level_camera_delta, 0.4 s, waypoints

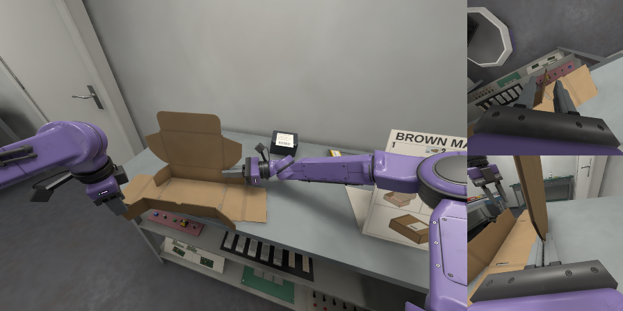R -27 392 421, -97 20 11, 11 -5 99, 6. L -314 363 263, -9 99 7, -59 -11 80, 36. Base. Camera 455, 0 60 80, 100 0 0

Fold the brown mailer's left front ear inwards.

R500504501499500499494 L500514505497500501497
